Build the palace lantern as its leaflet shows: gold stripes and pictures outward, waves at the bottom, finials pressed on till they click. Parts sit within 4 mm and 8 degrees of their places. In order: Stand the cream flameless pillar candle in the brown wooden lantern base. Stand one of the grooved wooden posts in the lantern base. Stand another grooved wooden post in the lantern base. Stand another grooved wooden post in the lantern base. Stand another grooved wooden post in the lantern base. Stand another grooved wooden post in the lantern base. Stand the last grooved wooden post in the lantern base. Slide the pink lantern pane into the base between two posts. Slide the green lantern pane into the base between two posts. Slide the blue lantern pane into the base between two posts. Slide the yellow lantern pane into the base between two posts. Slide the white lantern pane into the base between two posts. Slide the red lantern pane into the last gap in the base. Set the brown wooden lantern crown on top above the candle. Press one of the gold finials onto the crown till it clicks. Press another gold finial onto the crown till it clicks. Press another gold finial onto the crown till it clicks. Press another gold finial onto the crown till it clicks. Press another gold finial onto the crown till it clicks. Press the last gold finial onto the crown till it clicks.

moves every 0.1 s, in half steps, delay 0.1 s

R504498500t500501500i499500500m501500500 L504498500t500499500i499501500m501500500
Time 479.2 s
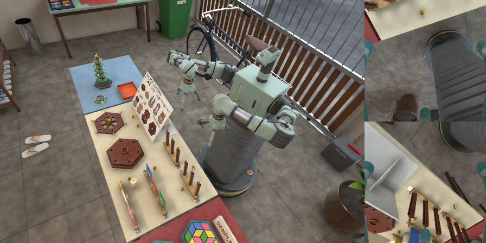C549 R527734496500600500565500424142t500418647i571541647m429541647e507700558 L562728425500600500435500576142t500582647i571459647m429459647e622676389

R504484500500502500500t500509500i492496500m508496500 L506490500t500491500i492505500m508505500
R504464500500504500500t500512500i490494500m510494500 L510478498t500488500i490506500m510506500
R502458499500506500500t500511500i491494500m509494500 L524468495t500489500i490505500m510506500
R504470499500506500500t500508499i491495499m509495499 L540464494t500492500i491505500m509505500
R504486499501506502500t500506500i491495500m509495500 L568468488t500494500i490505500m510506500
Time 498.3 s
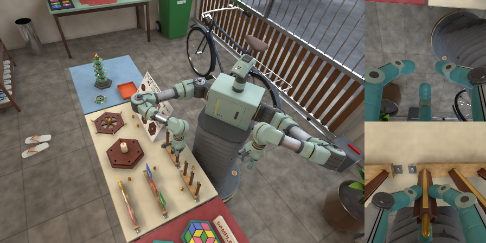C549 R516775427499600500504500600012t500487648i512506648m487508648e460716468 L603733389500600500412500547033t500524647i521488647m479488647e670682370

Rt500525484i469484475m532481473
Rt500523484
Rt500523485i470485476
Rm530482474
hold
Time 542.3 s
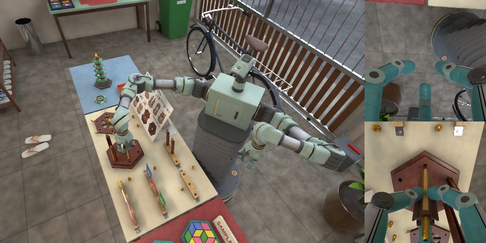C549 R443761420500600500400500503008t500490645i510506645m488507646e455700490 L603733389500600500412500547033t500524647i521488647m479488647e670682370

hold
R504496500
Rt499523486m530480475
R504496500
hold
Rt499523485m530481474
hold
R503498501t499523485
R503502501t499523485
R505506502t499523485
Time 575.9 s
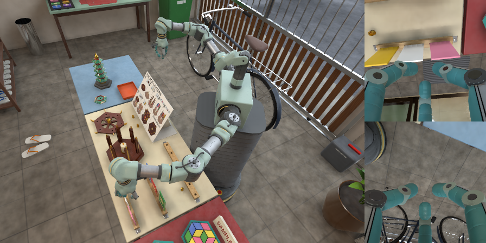C549 R482732610500600500469500595024t500480647i517510647m483510647e551684616 L460750348501600501579500439023t500520647i517490646m483490646e529700359

L508586441498486501500
L505580468498488501500
L503558486499490503500
L503530497501494502500
L503508501
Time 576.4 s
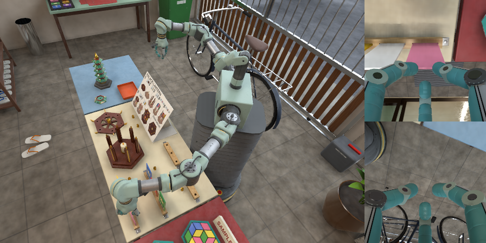C549 R482732610500600500469500595024t500480647i517510647m483510647e551684616 L461767337500600500585500447023t500520647i517490646m483490646e528709359

hold
hold
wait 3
L502494506
hold
hold
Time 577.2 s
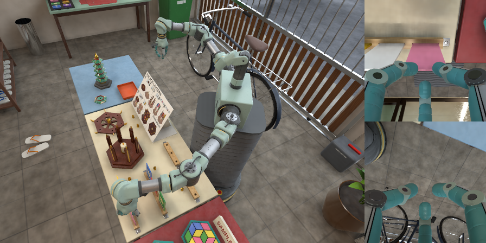C549 R482732610500600500469500595024t500480647i517510647m483510647e551684616 L461768337500600501585500447023t500520647i517490646m483490646e528710359

hold
L507512502
L509528501t500496500i497502500m503502500
L506536500t500495500
L504530500t500495500i497502500m504502500
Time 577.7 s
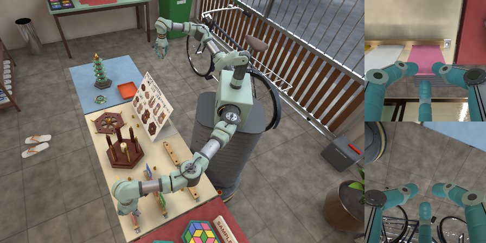C549 R482732610500600500469500595024t500480647i517510647m483510647e551684616 L462771338500600501585500447021t500518647i516490646m484491646e529711359

L503518501t500495500i497502500m504502500
Lt500495500i497502500
Lt500495500i496502500m504502500
Lt500495500i496502500m504502500
Lt500495500i496502500m504502500
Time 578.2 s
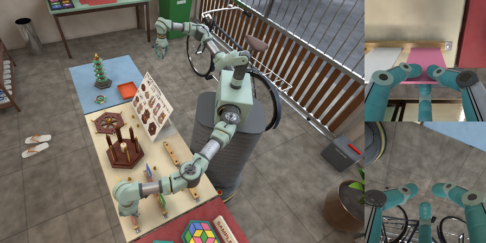C549 R482732610500600500469500595024t500480647i517510647m483510647e551684616 L462775338500600501585500447009t500511647i511493646m489493647e529713359

Lt500495500i496503500m499500500
Lt500495499i496503500
Li496503500
Lt500498499m502502499
Lt500489494i488507492m514509492
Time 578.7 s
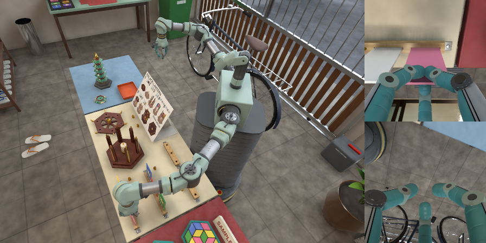C549 R482732610500600500469500595024t500480647i517510647m483510647e551684616 L462775337500600501585500447004t500507647i507496647m487492647e529713359

Lt500480487i477513481m525515482
Lt500473481i470517471m532519473
Li471517473m531518474
L503490501
L503464501500504500500
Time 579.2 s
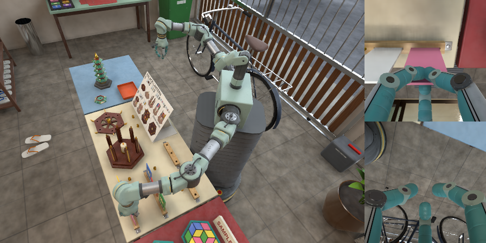C549 R482732610500600500469500595024t500480647i517510647m483510647e551684616 L462775338500600501585500447000t500505646i505496646m490494646e529713359

L503432503500510500500
L502400510498530501500
L503382518498552501500
L500376530500568500500m530518475
L499378543500572500500
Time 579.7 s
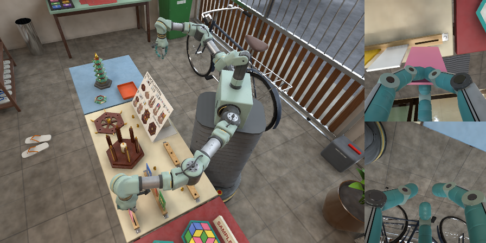C549 R482732610500600500469500595024t500480647i517510647m483510647e551684616 L461757339500600500572500430000t500505646i505496646m490494646e529706359

L496386557500574500500
L495392568499574498500
L494400577499572498500
L492406586500572500500
L493414595500572500500
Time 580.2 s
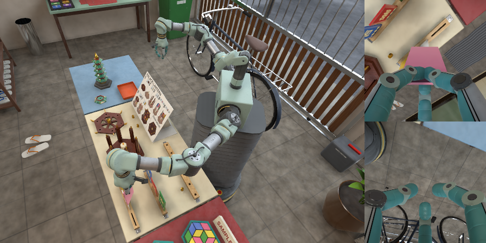C549 R482732610500600500469500595024t500480647i517510647m483510647e551684616 L460733353500600500522500402000t500505646i505496646m490494646e528692362

L493420601500574500500
L490428606500572500500
L489436609500572500500
L491444612500572500500
L491450614500572500500
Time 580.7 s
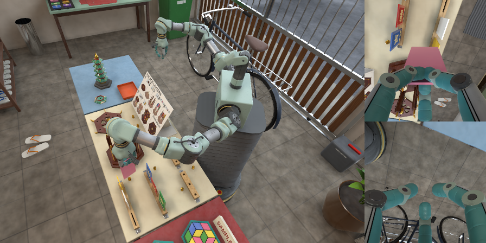C549 R482732610500600500469500595024t500480647i517510647m483510647e551684616 L457716376500600499466499406000t500505646i505496646m490494646e525681369

L490456617502572499500
L489460619502572499500
L488466622500572500500
L488472622500572500500
L490480623500572500500
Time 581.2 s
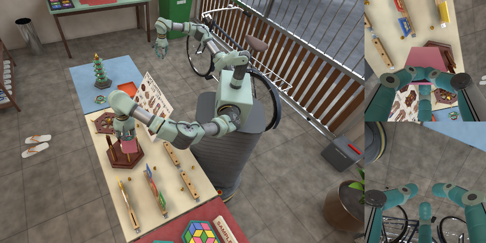C549 R482732611500600500469500595024t500480647i517510647m483510647e551684616 L454708403500600499420500440000t500505646i505496646m490494646e518672380

L490488623502572499500
L488498622502572499500
L488508622502572499500
L489522615501572502500
L491532608501572502500
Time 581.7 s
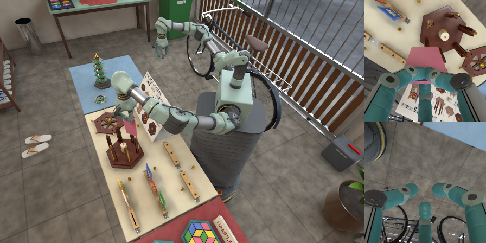C549 R482732611500600500469500595024t500480647i517510647m483510647e551684616 L451707431501600499400501493000t500505646i505497646m490494646e510668396

L495542583503572501500
L496546557502572499500
L499552530502562499500
L500552513500548500500
L503536503503528501500
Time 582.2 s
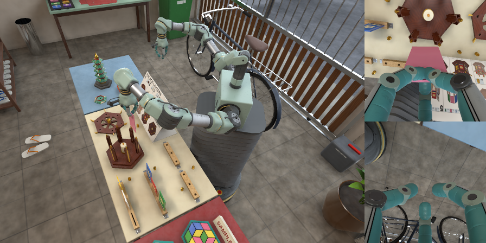C549 R482732611500600500469500595024t500480647i517510647m483510647e552684616 L450718447500600499411501545000t500505646i505497646m490494646e504672404

hold
hold
L503498497500500500500
hold
L501498497
hold
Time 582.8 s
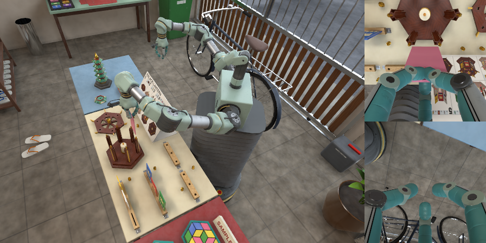C549 R482732611500600500469500595024t500480647i517510647m483510647e552684616 L450721447500600500415500553000t500505646i505497646m490494646e504675403

hold
L502500495
L500506494
L500514494
L500520496
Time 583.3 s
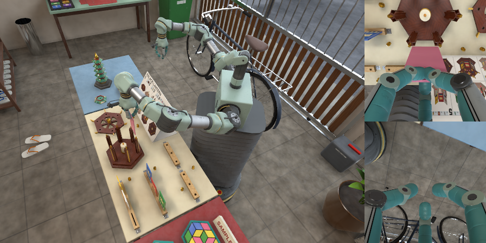C549 R482732611500600500469500595024t500480647i517510647m483510647e552684616 L449722447500600500415500553000t500505646i505497646m490494646e504675403

L503524497
L503526497
L503524497
L503522497
L504514499
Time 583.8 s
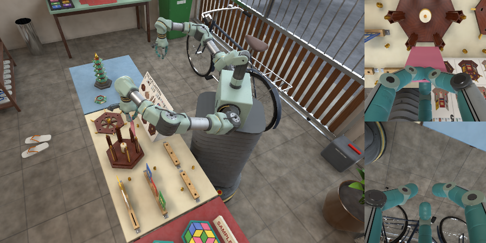C549 R482732611500600500469500595024t500480647i517510647m483510647e552684616 L449728446500600500415500552000t500505646i505497646m490494646e503679401

hold
hold
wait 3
L502500495
hold
hold
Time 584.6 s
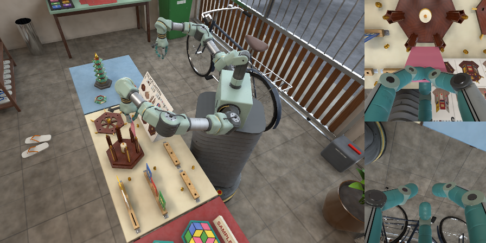C549 R482732611500600500469500595024t500480647i517510647m483510647e552684616 L449729446500600500415500552000t500505646i505497646m490494646e502680400

L503498497
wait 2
L504522499
L504550499
L502584499
L501600497
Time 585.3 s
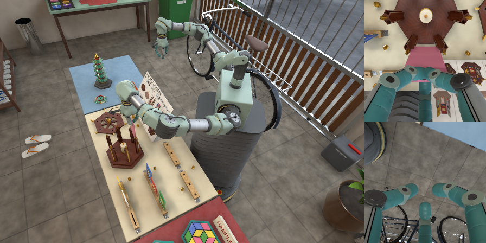C549 R482732611500600500469500595024t500480647i517510647m483510647e552684616 L449735446500600500415500552000t500505646i505497646m490494646e502683399

L502606499
L502600499
L502582499
L504564499
L504542499
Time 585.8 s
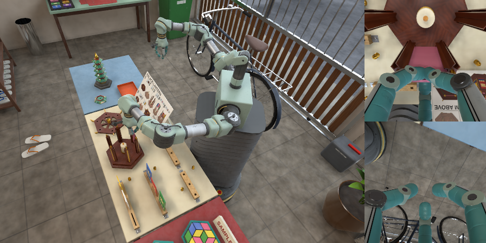C549 R482732611500600500469500595024t500480647i517510647m483510647e552684616 L449758446501600500415501553000t500505646i505497646m490494646e499696396

L502526499
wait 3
Lt500481488i478513482m524514483
L502496499t500493496i492505495m509505495
Lt500501500i501500500m499500500
Lt500502500i502499500m498499500
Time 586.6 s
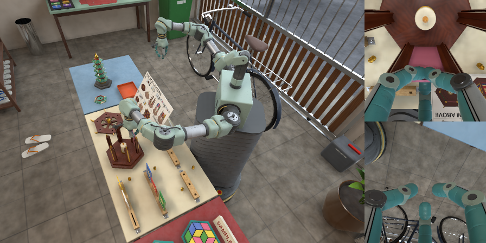C549 R482732611500600500469500595024t500480647i517510647m483510647e552684616 L449762446500600500415500552000t500505646i505496646m490494646e499700396

Lt500503500i502499500m498499500
Lt500504499i503498499m498498499
Lt500510500i508496500m492495500
Lt500511500
L503498497t500508501i506497501m496498501
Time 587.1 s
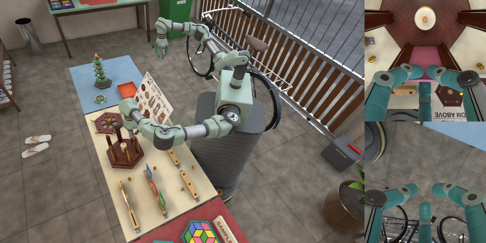C549 R482732611500600500469500595024t500480647i517510647m483510647e552684616 L449762446500600500415500553015t500514646i511493646m484490646e499700396

L503492497m501501500
L503468497
L505440496t500501500i502499500
L508428488
L514432475
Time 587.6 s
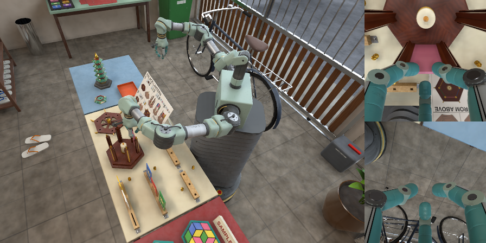C549 R482732611500600500469500595024t500480647i517510647m483510647e552684616 L449756446500600500415500553023t500520647i516491646m483490646e500697396

L525440452
L537444428
L549456407
L556472392
L560496386500502500500
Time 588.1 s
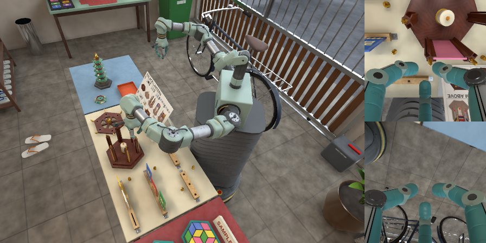C549 R482732611500600500469500595024t500480647i517510647m483510647e552684616 L456744432500600500415500552023t500520647i517490646m483490646e507689386

L557516389
L547532408
L534542432
L523546459
L515546477
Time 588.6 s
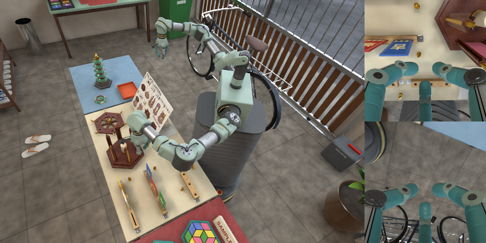C549 R482732610500600500469500595024t500480647i517510647m483510647e551684616 L466749411500600500415500553023t500520647i517490646m483490646e521693368

L507530491
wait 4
L502498499
hold
hold
hold
R502494499 L503494501
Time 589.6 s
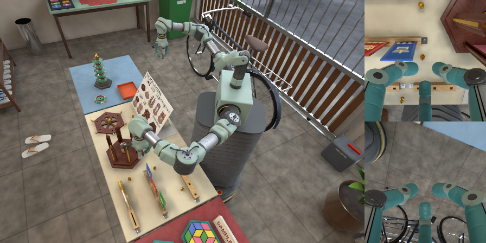C549 R482732611500600500469500595024t500480647i517510647m483510647e551684616 L467755409500600500415500553023t500520647i517490646m483490646e523697365

R502480499e494484496 L503480501e495488504
R502462499e494466496 L502462499e495470504
R504444499e494450496 L502444499e495452504
R504438499e493446494 L502440499e495446504
R504442499e493448494 L502444499e495448504
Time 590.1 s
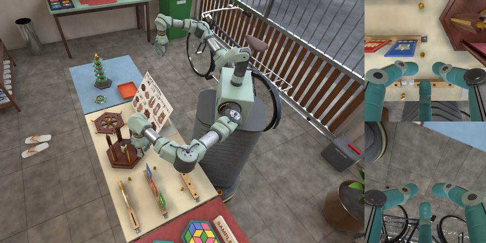C549 R482725611500600500469500595024t500480647i517510647m483510647e551679616 L467748409500600500415500553023t500520647i517490646m483490646e523692365

R502446499e492452495 L502448499e495452504
R502454499e492454496 L502452499e495454504
R502464499e494460500 L503462501e494458502
hold
hold
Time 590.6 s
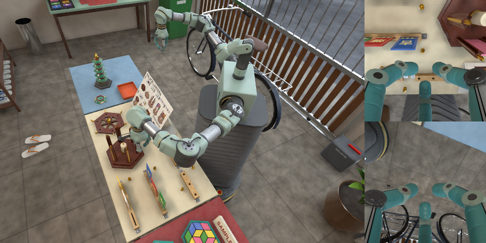C549 R482714610500600500469500595024t500480647i517510647m483510647e551668616 L467737409500600500415500553023t500520647i517490646m483490646e523681365

hold
hold
hold
hold
L504482494
L508470488
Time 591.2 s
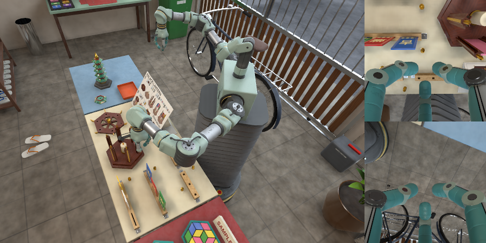C549 R482714611500600500469500595024t500480647i517510647m483510647e551667616 L467737409500600500415500553023t500520647i517490646m483490646e523680365

L515464477
L523468466
L538474441
L550482417
L560496399
